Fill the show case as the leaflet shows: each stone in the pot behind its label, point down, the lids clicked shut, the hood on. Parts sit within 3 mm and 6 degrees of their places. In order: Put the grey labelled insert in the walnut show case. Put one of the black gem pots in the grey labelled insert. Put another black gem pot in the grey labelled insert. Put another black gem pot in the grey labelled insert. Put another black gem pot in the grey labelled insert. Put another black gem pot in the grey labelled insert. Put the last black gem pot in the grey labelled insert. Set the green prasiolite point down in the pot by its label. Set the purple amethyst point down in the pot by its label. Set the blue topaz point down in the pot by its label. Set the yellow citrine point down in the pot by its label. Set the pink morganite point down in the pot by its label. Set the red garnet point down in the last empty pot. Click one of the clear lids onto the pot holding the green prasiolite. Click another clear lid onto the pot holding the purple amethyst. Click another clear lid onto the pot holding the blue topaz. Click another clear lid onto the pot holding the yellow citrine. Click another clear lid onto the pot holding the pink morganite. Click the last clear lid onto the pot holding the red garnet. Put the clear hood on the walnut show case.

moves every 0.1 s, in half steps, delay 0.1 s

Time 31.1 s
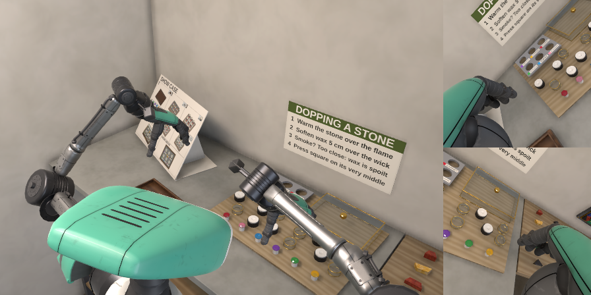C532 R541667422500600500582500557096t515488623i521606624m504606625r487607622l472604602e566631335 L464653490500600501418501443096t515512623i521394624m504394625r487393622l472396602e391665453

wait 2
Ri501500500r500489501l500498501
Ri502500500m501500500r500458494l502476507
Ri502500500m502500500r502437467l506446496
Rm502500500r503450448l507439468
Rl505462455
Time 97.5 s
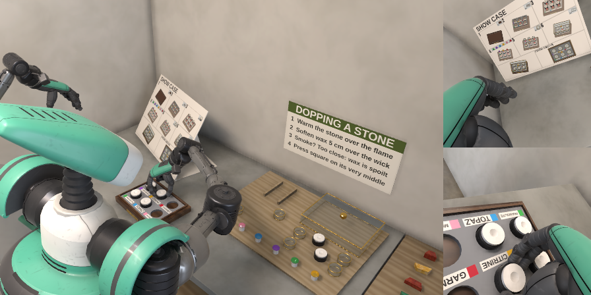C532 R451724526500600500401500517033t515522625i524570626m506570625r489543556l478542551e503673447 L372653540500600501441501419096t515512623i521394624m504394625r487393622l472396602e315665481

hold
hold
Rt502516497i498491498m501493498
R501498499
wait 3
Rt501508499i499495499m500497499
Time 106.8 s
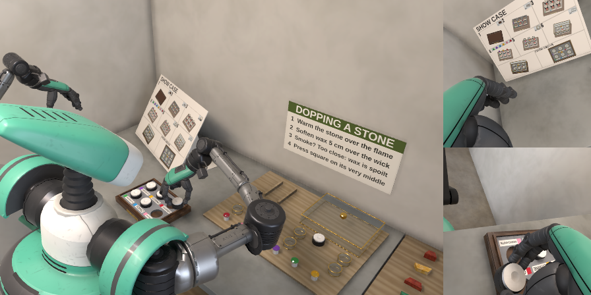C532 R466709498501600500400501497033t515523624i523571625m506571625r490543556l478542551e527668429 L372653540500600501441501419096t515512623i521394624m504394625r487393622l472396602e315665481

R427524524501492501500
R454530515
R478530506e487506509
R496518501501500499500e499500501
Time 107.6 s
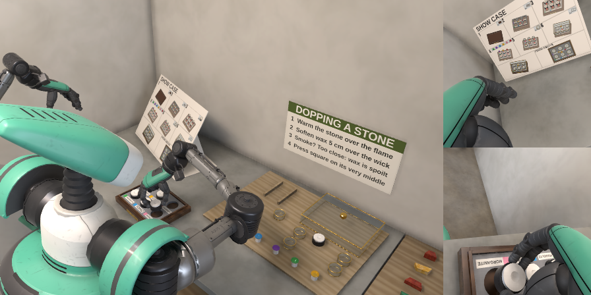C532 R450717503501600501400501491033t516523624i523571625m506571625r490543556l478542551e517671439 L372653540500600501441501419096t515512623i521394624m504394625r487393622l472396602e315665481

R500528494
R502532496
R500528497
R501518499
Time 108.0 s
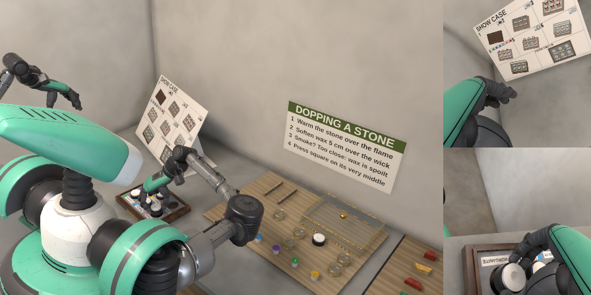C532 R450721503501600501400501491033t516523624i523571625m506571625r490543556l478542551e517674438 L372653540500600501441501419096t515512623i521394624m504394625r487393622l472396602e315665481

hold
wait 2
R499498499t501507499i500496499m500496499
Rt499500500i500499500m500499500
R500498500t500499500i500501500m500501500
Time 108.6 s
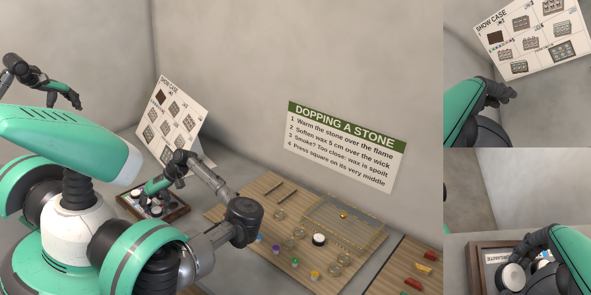C532 R450724502501600501400501491034t516523624i524571625m506571625r490543556l478542551e517675438 L372653540500600501441501419096t515512623i521394624m504394625r487393622l472396602e315665481

R500498500t500499500i500502500m500502500
Rt500499500i500503500m500503500
Rt500498500i500503500m500503500
Rt500497500
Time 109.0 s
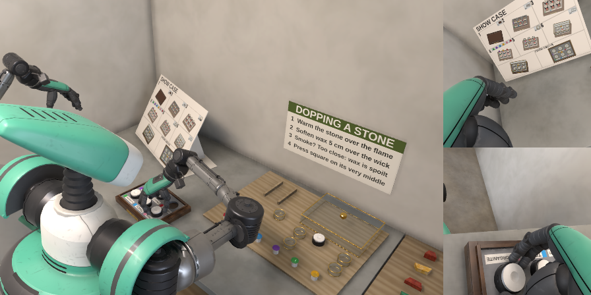C532 R450723502501600501400501491038t516520624i524573625m506573625r490543556l478542551e517675438 L372653540500600501441501419096t515512623i521394624m504394625r487393622l472396602e315665481

Rr500499502l500500503
R500496500t500498500i500502500m500502500r500498506l501498505
R500480500t500497500i500504500m500503500r500498504l501498506
R501464499i500503500r500498506l500499503
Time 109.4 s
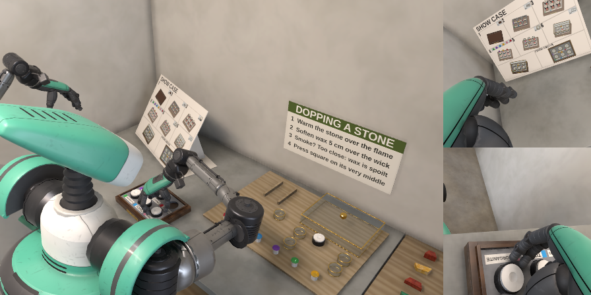C532 R450723502501600501400501491043t515518624i524576625m506576625r490542558l478541554e517675438 L372653540500600501441501419096t515512623i521394624m504394625r487393622l472396602e315665481

R510456496r500499505l500500502
R523454495500502500500l500500502e516476491
R547464489500506500500e529478476
R573474485500512500500r500500501e543486458
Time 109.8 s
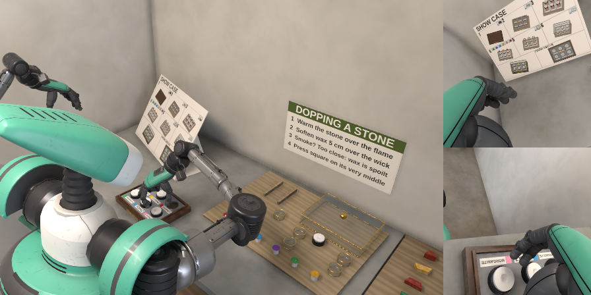C532 R452715502501600501400501491048t515515624i524578625m506578625r490540565l478540558e519671437 L372653540500600501441501419096t515512623i521394624m504394625r487393622l472396602e315665481

R591484481499518501500l501499501e551494446
R600490479499524501500e552496436
R603496479500528500500e550498430
R603498479500528500500e543498431
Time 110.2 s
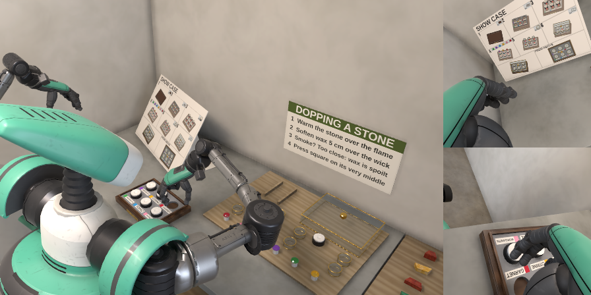C532 R470711498500600501400500504048t515515624i524578625m506578625r490540566l479539559e529669426 L372653540500600501441501419096t515512623i521394624m504394625r487393622l472396602e315665481

R603500479499528501500e537500434
R603498479499528501500e531498436
R603500479499528499500e525496439
R603500479499526499500e520496441
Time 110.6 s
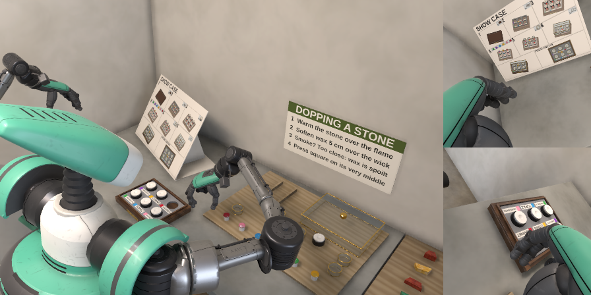C532 R493710494500600501403500525048t515515624i524578625m506578625r490540566l479539559e537669411 L372653540500600501441501419096t515512623i521394624m504394625r487393622l472396602e315665481

R602500478500526500500e517496447
R602500478500528500500e514496450
R603500479499528499500e511496455
R604500481499528499500e507496461
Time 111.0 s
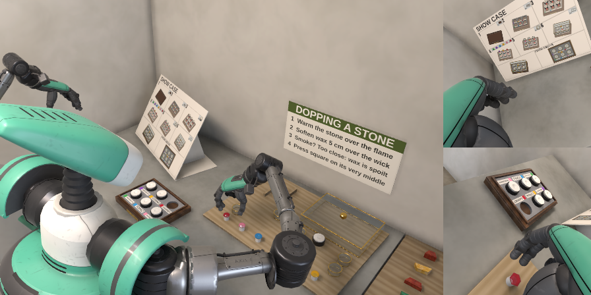C532 R515711489500600501410500545048t515515624i524578625m506578625r490540566l479539559e541668399 L372653540500600501441501419096t515512623i521394624m504394625r487393622l472396602e315665481

R603500479500528500500e506496465
R603500479500528500500e504496469
R604500478499528499500e502496476
R604500478499528499500e502496482
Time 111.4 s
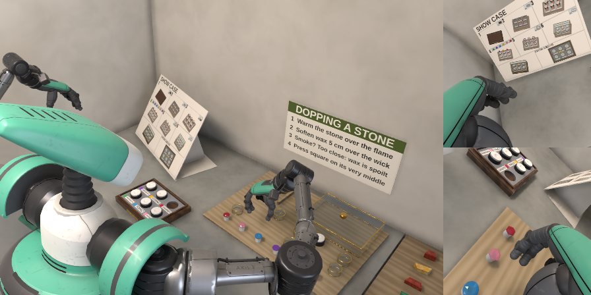C532 R537711484500600500422500562048t515515624i524578625m506578625r490540566l479539559e543667391 L372653540500600501441501419096t515512623i521394624m504394625r487393622l472396602e315665481

R603500479500526500500e501494486
R603502479501526499500
R603504479501528499500
R599508480499526499500
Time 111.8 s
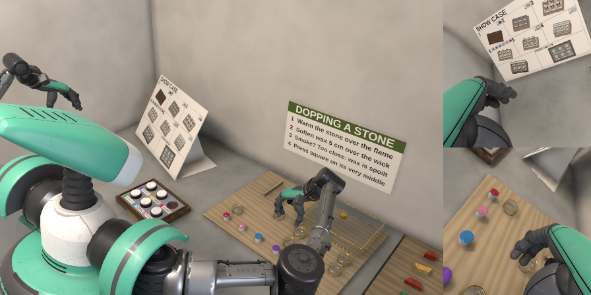C532 R559711479500600500436500577048t515515624i524578625m506578625r490540566l479539559e543666388 L372653540500600501441501419096t515512623i521394624m504394625r487393622l472396602e315665481

R589516481499518499500
R574522486500512497500
R547528492
R523528495
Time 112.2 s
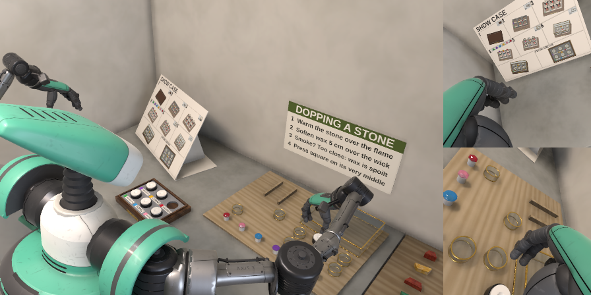C532 R578714475500600500448500585048t515515624i524578625m506578625r490540566l479539559e542667392 L373653540500600501441501419096t515512623i521394624m504394625r487393622l472396602e315665481

R507518499500500500500
hold
hold
hold
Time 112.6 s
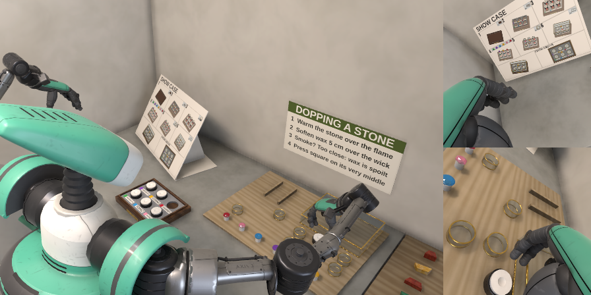C532 R582718475500600500449500586048t515515624i524578625m506578625r490540566l479539559e542669395 L372653540500600501441501419096t515512623i521394624m504394625r487393622l472396602e315665481

R499516499
R499534499t500503500i500497500m500497500
R499542499499500499500t500505500i500495500m500495500
R500536500i500495500m500495500
